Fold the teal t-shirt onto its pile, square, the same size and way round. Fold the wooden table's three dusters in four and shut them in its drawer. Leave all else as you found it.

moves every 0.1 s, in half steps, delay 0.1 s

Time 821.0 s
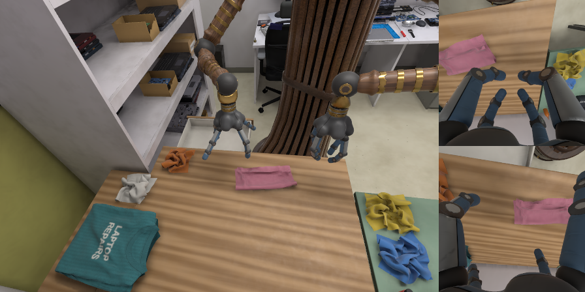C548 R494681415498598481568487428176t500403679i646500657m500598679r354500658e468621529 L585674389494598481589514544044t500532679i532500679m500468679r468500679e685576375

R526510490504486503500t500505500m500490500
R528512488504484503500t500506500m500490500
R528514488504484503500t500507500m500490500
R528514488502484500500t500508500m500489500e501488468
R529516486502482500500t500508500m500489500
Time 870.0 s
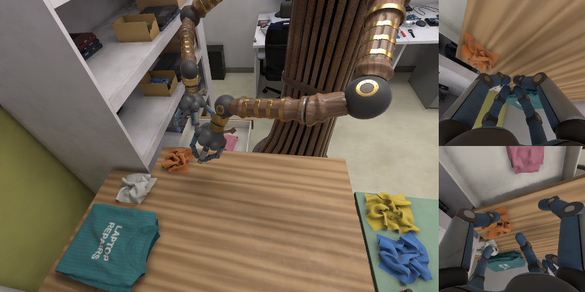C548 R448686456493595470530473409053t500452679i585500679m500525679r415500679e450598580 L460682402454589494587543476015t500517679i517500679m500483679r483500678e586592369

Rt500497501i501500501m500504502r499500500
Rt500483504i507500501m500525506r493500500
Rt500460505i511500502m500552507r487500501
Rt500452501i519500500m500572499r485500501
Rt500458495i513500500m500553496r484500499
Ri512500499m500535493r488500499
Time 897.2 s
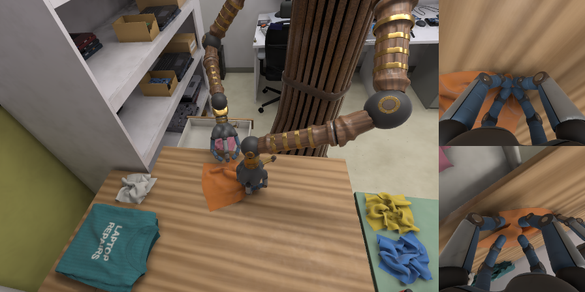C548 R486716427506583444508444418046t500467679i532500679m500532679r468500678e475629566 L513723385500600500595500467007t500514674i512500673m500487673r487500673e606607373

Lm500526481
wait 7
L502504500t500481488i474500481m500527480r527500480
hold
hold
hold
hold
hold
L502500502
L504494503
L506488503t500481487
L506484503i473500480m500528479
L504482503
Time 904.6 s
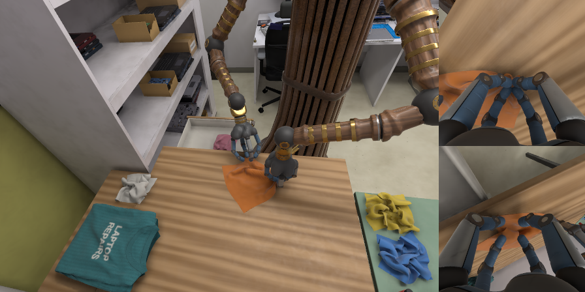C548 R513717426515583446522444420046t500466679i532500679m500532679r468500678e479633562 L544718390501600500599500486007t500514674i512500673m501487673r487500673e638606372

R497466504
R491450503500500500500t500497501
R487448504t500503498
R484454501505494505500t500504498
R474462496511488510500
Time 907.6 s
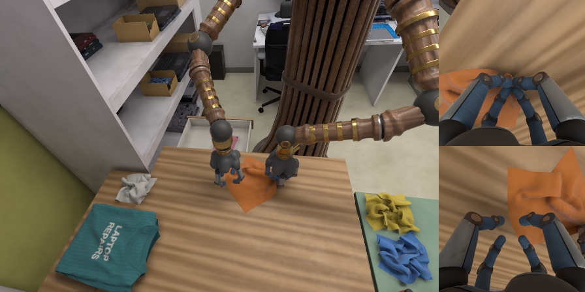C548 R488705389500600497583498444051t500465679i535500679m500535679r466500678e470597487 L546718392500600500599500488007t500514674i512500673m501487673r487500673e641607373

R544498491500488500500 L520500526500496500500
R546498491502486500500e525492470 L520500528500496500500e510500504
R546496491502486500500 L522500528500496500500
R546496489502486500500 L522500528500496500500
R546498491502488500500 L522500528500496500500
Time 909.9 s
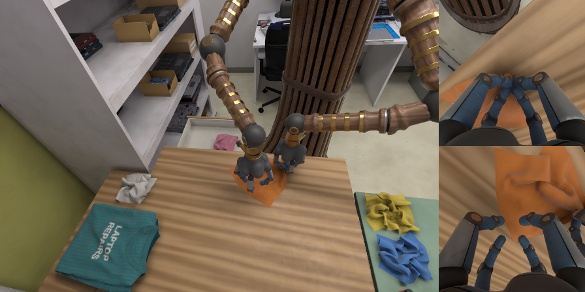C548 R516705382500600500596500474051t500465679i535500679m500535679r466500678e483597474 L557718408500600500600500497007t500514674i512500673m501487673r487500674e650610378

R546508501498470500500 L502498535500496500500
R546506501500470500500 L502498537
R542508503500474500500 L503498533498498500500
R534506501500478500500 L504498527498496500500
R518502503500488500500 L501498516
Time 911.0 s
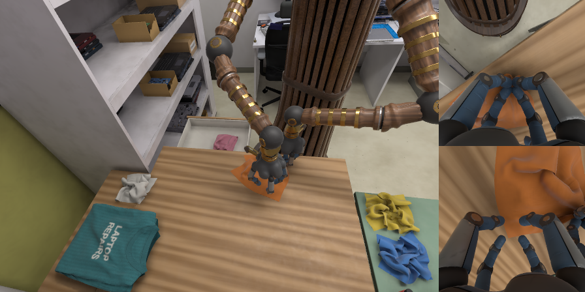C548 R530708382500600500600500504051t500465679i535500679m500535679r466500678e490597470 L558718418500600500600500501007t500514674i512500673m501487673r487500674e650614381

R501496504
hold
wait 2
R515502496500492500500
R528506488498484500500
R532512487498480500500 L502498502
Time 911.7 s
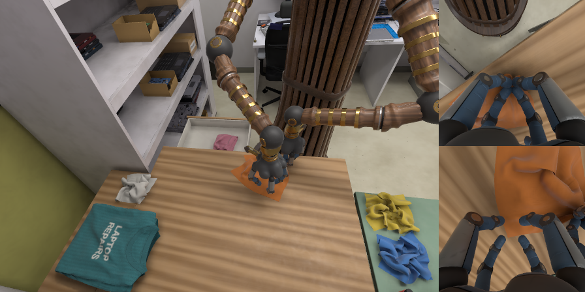C548 R531708381500600500600500506051t500465679i535500679m500535679r466500678e491597469 L558718418500600500600500501007t500514674i512500673m500487673r487500674e650614381

R530520489500478500500
R521528493500480500500
R511532496498482500500
R504538501498488500500e532510491
R501540504
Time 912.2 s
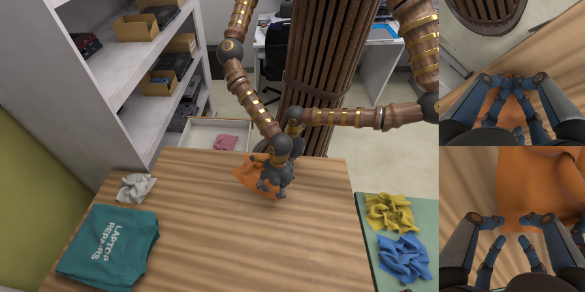C548 R538715378500600500597500525051t500465679i535500679m500535679r466500678e501599465 L559718418500600500600500501007t500514674i512500673m500487673r487500674e650614381

R499524504
hold
R500496502
hold
hold
R500500502
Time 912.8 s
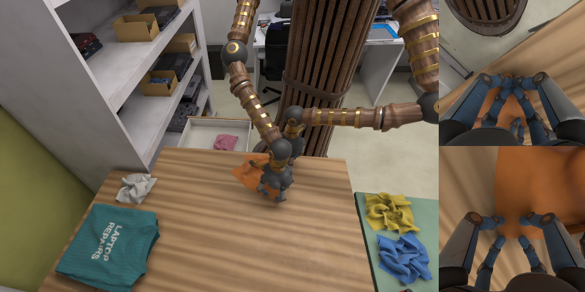C548 R538721378500600500596500527051t500465679i535500679m500535679r466500678e504601464 L559718418500600500600500501007t500514674i512500673m500487673r487500674e650614381

R500504502
R501506504
R501506504
R499506504
Rr499500501
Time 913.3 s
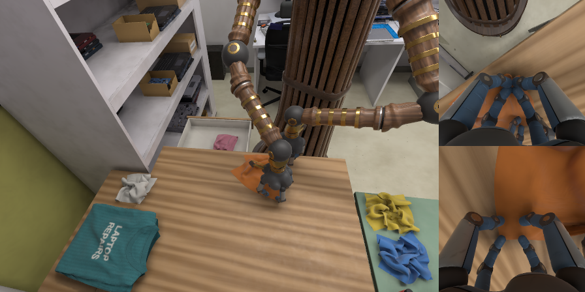C548 R538722378500600500596500527051t500465679i535500678m500535678r466500678e505601464 L559718418500600500600500501007t500514674i512500673m500487673r487500674e650614381

hold
hold
Rm499500501
hold
Ri500499501r498501501
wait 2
Rt500503500i498500501m500498501r501500501
R499504504t500505500i495500500m500495500r504500500
Rt500505500m500495500
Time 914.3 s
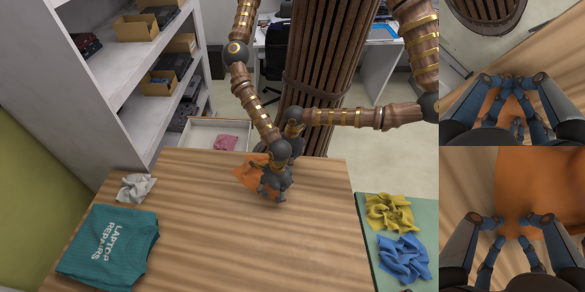C548 R538721378501600500596499527049t500466679i534500679m500534679r466500679e505601464 L559718418500600500600500501007t500514674i512500673m500487673r487500674e650614381

Rt500505500i495500500m500494500r505500500
Rt500505500i495500500m500495500r504500500
Rt500505500m500495500r504500500
Rt500505500i495500500m500495500r504500500
R501506504t500505500i496499500m500496500r504500500
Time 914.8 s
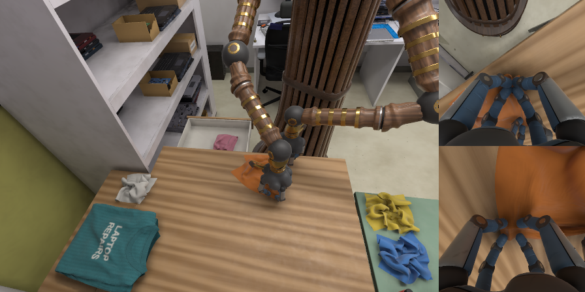C548 R538722378501600500596499527032t500474679i527501679m500526679r473500678e505601464 L559718418500600499600500501006t500514674i512500673m500487673r487500674e650614381

Rt500505500i495499500m500496500r504500500
Rt500505500i495499500m500496500r504500500
R499504504t500505499i500499500m500496500r504500500
Rt500506499m500496500r504500500
Rt500505500m500496500r504500500
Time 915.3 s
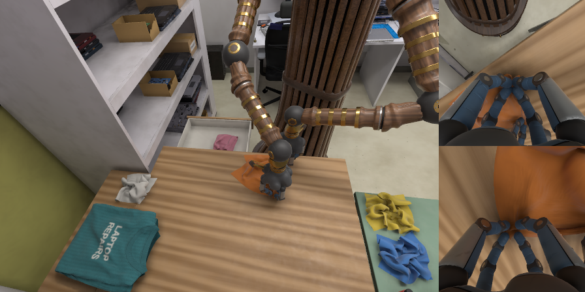C548 R538721378500600500596500527019t500482679i522501679m500520679r478500678e506601464 L558718418500600499600500501006t500514674i512500673m500487673r487500674e650614381

Rt500504500m500496500r504500500
R499506504t500504500m499496500r504500500
Rt500505500m499496500r504500500
Rt500505500m499496500r504500500
Rt500506499m499495500r499500500
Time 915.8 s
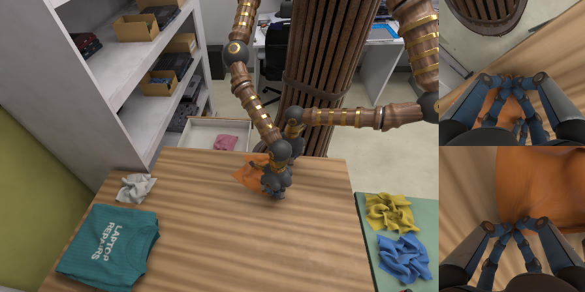C548 R538721378500600500596500527007t500488679i524501679m501514679r483500679e506601464 L559718418500600499600500501006t500514674i512500673m500487673r487500674e650614381

R499506506t500502499m499499500r501500500
Rt500513492i484499492m498483490r517500491
Rt500523484i469499481m499470478r532500479
R499504504t500530478i462499473m498461468r540500469
Rt500528480i469500478
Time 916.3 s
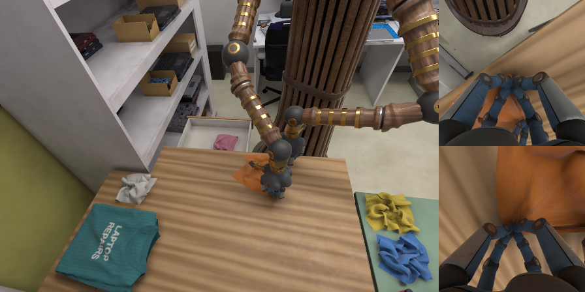C548 R538722378500600500596500527001t500491678i515500675m503512678r486500678e505601464 L559718418500600500600500501006t500514674i512500673m500487673r487500674e650614381

Rr537500471
R501506506
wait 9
R501504504
hold
hold
R499506506
hold
hold
hold
hold
hold
R488488510500508500500 L503482492502504500500
R475468514500514500500 L505464483502506500500
R468454513500518500500 L505452479500508498500
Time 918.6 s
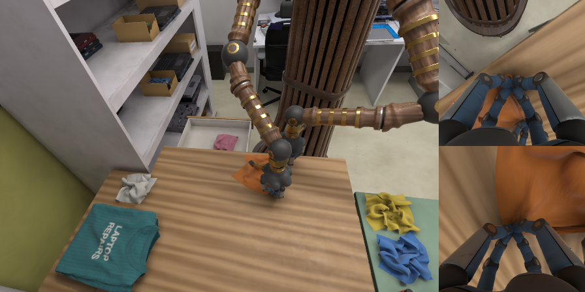C548 R537720378500600500597500524000t500492678i513500674m503511678r487500677e503601465 L559717417500600500600500499006t500514674i512500673m500487673r487500673e650613380

R469446513500520500500 L505446481500508498500
R469442513500522500500e453476513 L505438483498506498500
R474438512498524498500e453476513 L503434482496502497500
R474434508499528496500i473501479e455478513 L503434484496504497500
R475434506499530496500 L499438482494508497500
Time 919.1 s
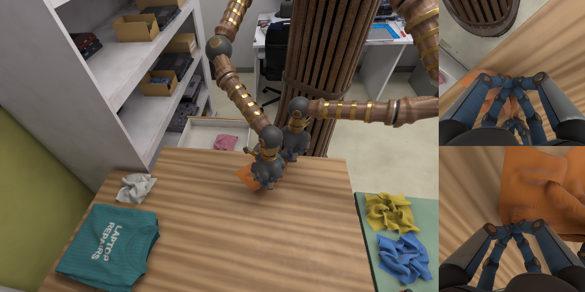C548 R528706381500600498600500505000t500493678i512499674m503512678r489498676e488596470 L560701411501600499600499494007t500514674i512500673m501487673r487500673e652604374

R473438506498530498500 L497444479494516497500
R470444507496532497500 L494452475494526497500
R470450507494532497500 L493456470492530497500
R468452509494532497500 L493458468492530497500
R468454511492532497500e463490527 L491460466494530497500
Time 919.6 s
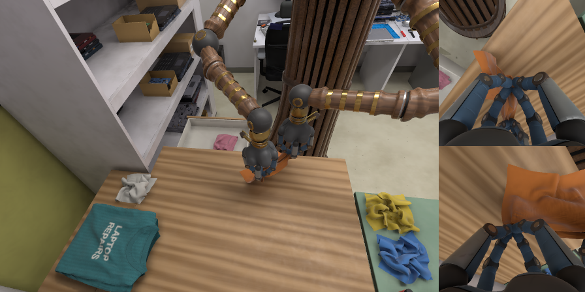C548 R521690382502600494597496475000t500493678i512499673m503512678r489499676e475592478 L559686403502600493597496476007t500514674i512500673m501487673r487500673e649592366

R468456511492532497500e465490527 L490462464494530497500
R470460511494532497500e471494528 L490464460492530497500
R470462509494532497500 L488466460492530497500
R472462508492532497500 L488468460492530497500
R474464508492532497500 L488466460492528499500
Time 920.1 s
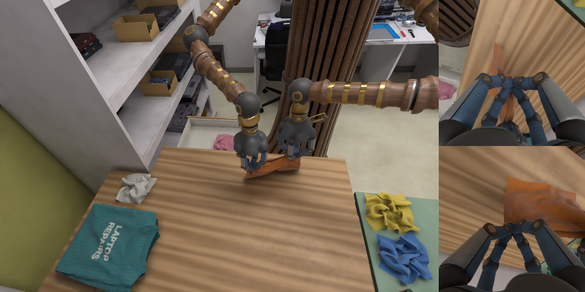C548 R512678384502599486584491446000t500493678i512499673m503512678r489499676e465590486 L556676392502599486586491449007t500514674i512500673m501487673r487500673e644578358

R476464508494530499500 L486466461494528501500
R479464507494530499500 L484466463494528501500
R481466505494528501500e488494510 L484468463492526501500
R481468505494526501500e491494507 L482470463494524501500
R481470503494524501500e493496507 L479472464494522501500
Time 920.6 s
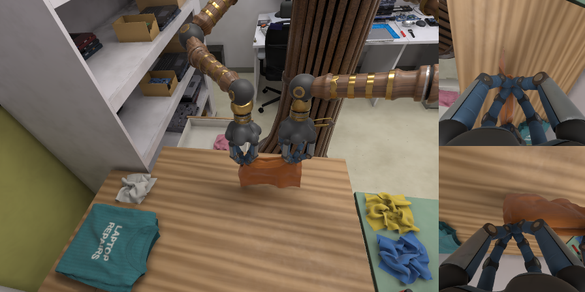C548 R506668385498598480565486425000t500493678i512499673m503512678r489499676e461590493 L551667380498598480569487429007t500514674i512500673m501487673r487500673e642564354

R486474502494524501500 L479476468494522501500
R488476502494522501500 L480478472494520501500
R491480505496518501500 L484480475496518501500
R493486503498510502500 L490486486
L498494498498502500500
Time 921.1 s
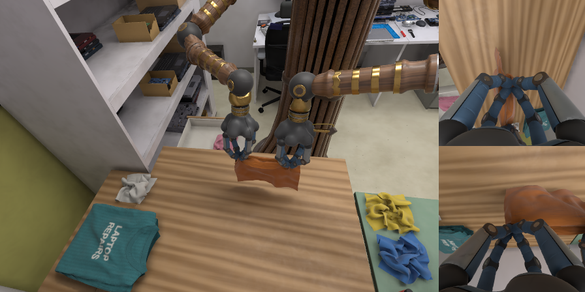C548 R501662385492597475547482414000t500493678i512499673m503512678r489499676e459590495 L545661371492597476553484417007t500514674i511500673m501487673r487500673e641555352

hold
hold
hold
hold
hold
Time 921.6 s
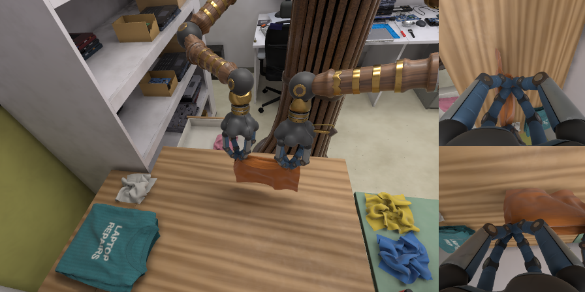C548 R501661385492597475546482413000t500493678i512499673m503512678r489499676e459590495 L545660370492597476552483417007t500514674i511500673m501487673r487500673e641554352

hold
hold
hold
hold
hold
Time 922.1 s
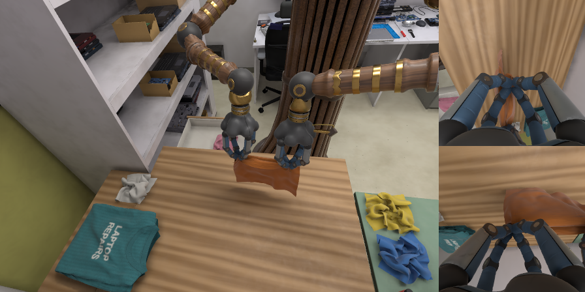C548 R501661385492597475546482413000t500493678i512499673m503512678r489499676e459590495 L545660370492597476552483417007t500514674i511500673m501487673r487500673e641554352

hold
hold
hold
hold
hold
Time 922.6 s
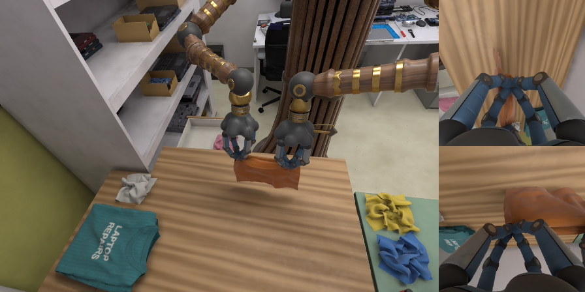C548 R501661385492597475546482413000t500493678i512499673m503512678r489499676e459590495 L545660370492597476552483417007t500514674i511500673m501487673r488500673e641554352

hold
hold
hold
hold
hold
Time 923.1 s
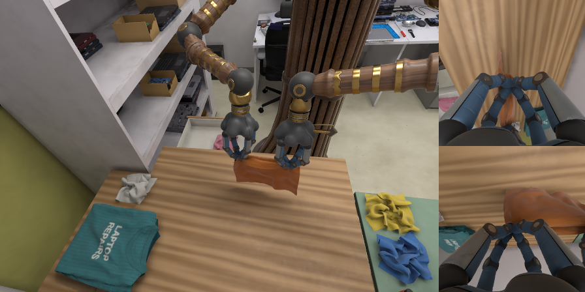C548 R501661385492597475546482413000t500493678i512499673m503512678r489499676e459590495 L545660370492597476552483417007t500514674i511500673m501487673r488500673e641554352

hold
hold
hold
hold
hold
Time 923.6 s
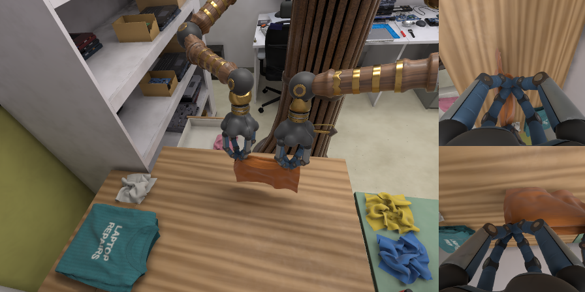C548 R501661385492597475546482413000t500493678i512499673m503512678r489499676e459590495 L545660370492597476552483417007t500514674i511500673m501487673r488500673e641554352

hold
hold
hold
hold
hold
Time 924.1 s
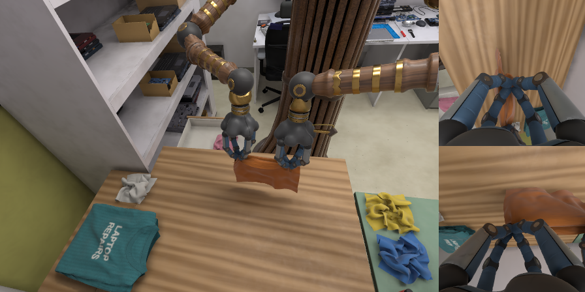C548 R501661385492597475546482413000t500493678i512499673m503512678r489499676e459590495 L545660370492597476552483417007t500514674i511500673m501487673r488500673e641554352

hold
hold
hold
hold
hold
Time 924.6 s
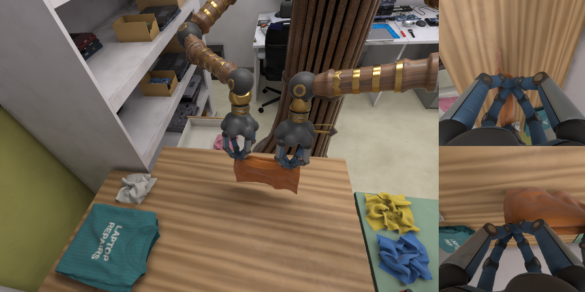C548 R501661385492597475546482413000t500493678i512499673m503512678r489499676e459590495 L545660370492597476552483417007t500514674i511500673m501487673r488500673e641554352

hold
hold
hold
hold
R501512506 L501512506
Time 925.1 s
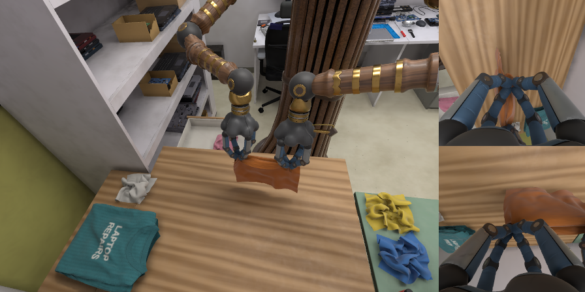C548 R501661385492597475546482413000t500493678i512499673m503512678r489499676e459590495 L545660370492597476552483417007t500514674i511500673m501487673r488500673e641554352

R502526511 L502526511
R502532514502500498500 L506532515502500500500
R503534517 L507534517
R505534521502500500500e505512505 L507534519
R506534523502500500500e503512507 L508534524502500498500
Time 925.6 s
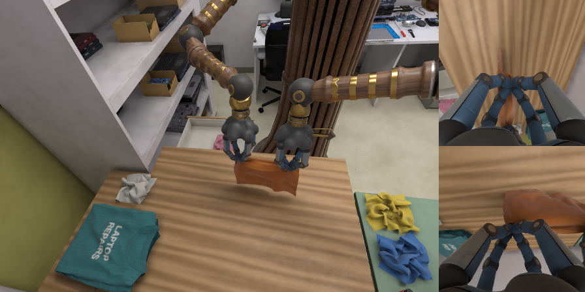C548 R502668387493597476546482413000t500493678i512499673m503512678r489499676e460594497 L546668372492597477553484416007t500514674i511500673m501487673r488500673e641559353

R508532528502500498500e502516511 L508534528
R509534534502500498500 L509534532502500498500
R510532538502502498500 L512532538
R512532540504500499500 L514532541502500500500
R513532543 L513532543504500499500
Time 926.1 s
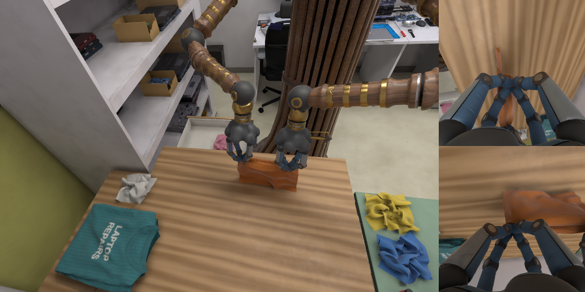C548 R504678395494597479546484412000t500493678i512499673m503512678r489499676e460599502 L548677380493597479553485416007t500514674i511500673m501487673r488500673e639568354

R513532543504500501500 L512532540504500499500
R511532542 L511534542
R511532542502500498500e501514520 L513532543502500498500
R513532543502500498500 L515530545504500499500
R511530544504500499500 L513528545
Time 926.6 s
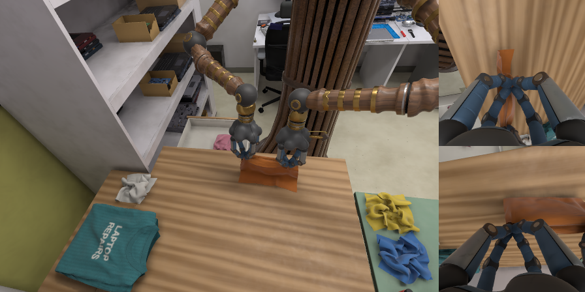C548 R508687406494598481546486412000t500493678i512499673m503512678r489499676e460604509 L552687391494598482552487416007t500514674i511500673m501487673r488500673e639577357

R513528545 L513528545
R513526545 L513526545502500498500
R511524542502500500500 L513526545
R511524542504500499500 L513522543502502498500
R514522541 L513520543
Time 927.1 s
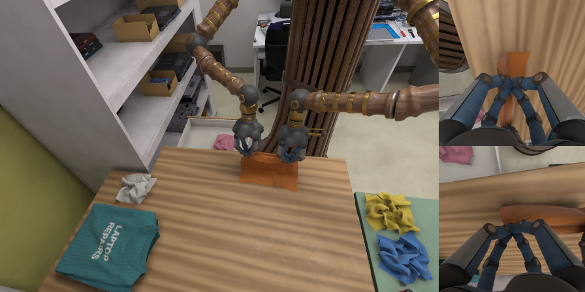C548 R511695417495598483546488412000t500493678i512499673m503512678r489499676e461609516 L556695403495599484552489416007t500514674i511500673m501487673r488500673e638585360

R512518538502500500500e497508518 L512520538502500500500
R510516538504500501500e497504516 L512518538
R510516536e499506516 L510516536502500498500
R509514534e499506516 L509514532502500498500
R508512528502500498500 L507512530
